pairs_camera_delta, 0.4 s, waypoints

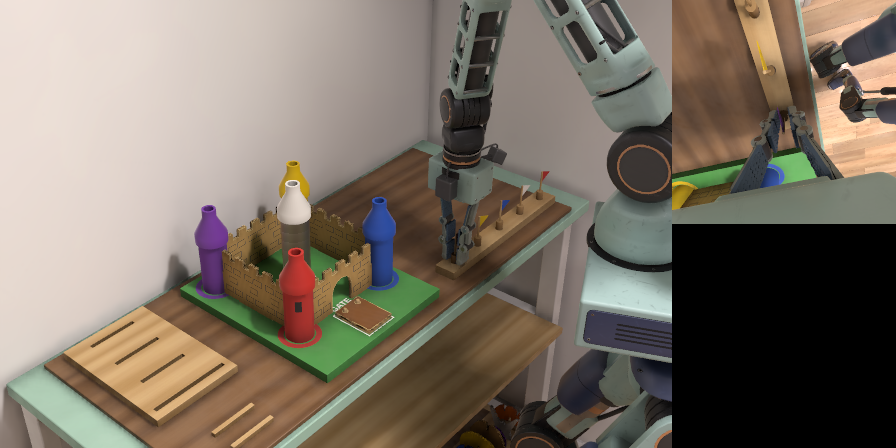R 213 46 1663, 2 84 54, 75 34 -56, 17. Base. Camera 986, -2 -84 -54

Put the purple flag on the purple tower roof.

position x=+0 y=-6 z=-4 grip=-8 | base forward=+0 left=+0 turn_left=+0.0
